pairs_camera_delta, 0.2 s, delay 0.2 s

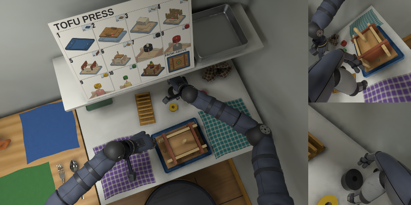R 101 -63 1202, -1 30 95, -34 -90 28, 76, tips 15 1 124, 24 92 125, 6 93 125, -10 40 66, -22 39 60. L -38 194 1005, -1 30 96, -90 42 -14, 26, tips 15 -27 124, 24 -67 126, 7 -67 125, -10 -40 66, -22 -39 59. Base. Camera 1180, 1 -30 -96

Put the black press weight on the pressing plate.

R: position x=-2 y=+5 z=+20 rotation rx=+0.1 ry=+0.0 rz=+0.0 grip=-1 thumb thumb_x=+0 thumb_y=+0 thumb_z=+0 index index_x=+0 index_y=+0 index_z=+0 middle middle_x=+0 middle_y=+0 middle_z=+0 ring ring_x=+0 ring_y=+0 ring_z=+0 little little_x=+1 little_y=+0 little_z=+0 | L: position x=+0 y=+0 z=+0 grip=-1 thumb thumb_x=+0 thumb_y=+0 thumb_z=+0 index index_x=+0 index_y=+0 index_z=+0 middle middle_x=+0 middle_y=+0 middle_z=+0 ring ring_x=+0 ring_y=+0 ring_z=+0 little little_x=+0 little_y=+0 little_z=+0
